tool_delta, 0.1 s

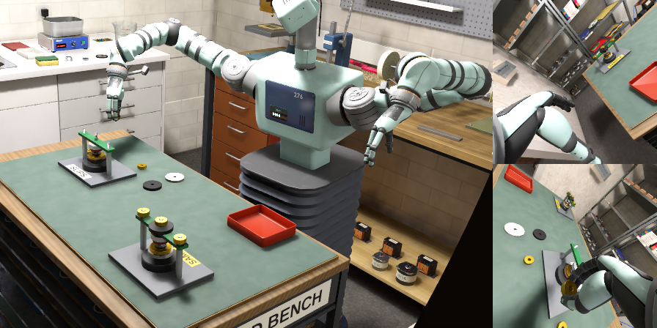R -355 614 1728, -1 100 1, -13 1 -99, 20, tips 13 23 104, 20 56 105, 5 55 105. L 333 485 1225, 0 100 0, 65 0 76, 81, tips 13 10 103, 18 -89 104, 3 -90 105. Camera 767, 3 40 92, 100 -7 0

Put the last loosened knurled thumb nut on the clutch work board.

R511490523499501517485t501512497i499492498m500495498 L500500500
